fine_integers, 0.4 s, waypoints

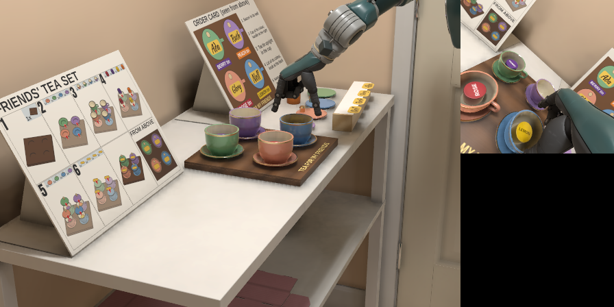R 419 -246 885, 0 -1 -100, 100 -9 0, 61, tips 15 -6 125, 15 98 126, 6 43 74, -10 40 65, -22 39 59. Base. Camera 141 1422 1433, 24 -90 -36, -97 -25 -2
41926,-24649,88470,23206,21126,-77,6123,1507,-565,12493,1547,9770,12620,617,4346,7433,-981,4042,6542,-2158,3865,5948,0,0,0

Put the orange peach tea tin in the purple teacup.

43425,-31171,88754,23522,20792,-79,4021,1517,1122,12501,1551,8439,12570,619,4360,7477,-989,4032,6590,-2149,3862,5969,2,-3,0
